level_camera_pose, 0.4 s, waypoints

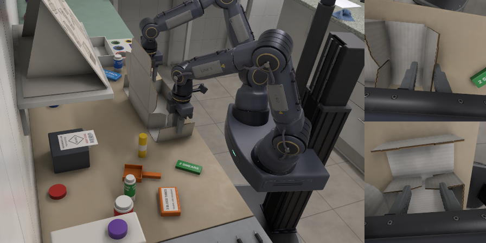R -67 746 1296, 1 100 0, 92 -1 40, 51. L 65 769 1019, -1 100 1, 43 1 -90, 27. Base. Camera 826, 6 59 81, 99 -11 0
R483686574501600500592499540051 L516692505499600501543501410027 B500500500

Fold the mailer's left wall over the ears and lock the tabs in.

R483688574502600500592498540051 L516692505499600501543501410020
